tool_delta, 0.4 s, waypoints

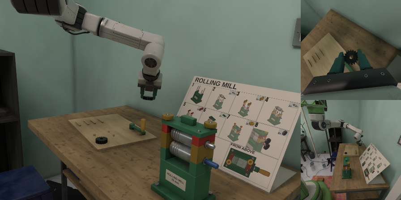R 1 227 1068, -5 78 62, 100 7 -1, 41. Base. Camera 393, 1 23 97, 100 -4 0

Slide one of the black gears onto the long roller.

R449583383476485548490 B500500500
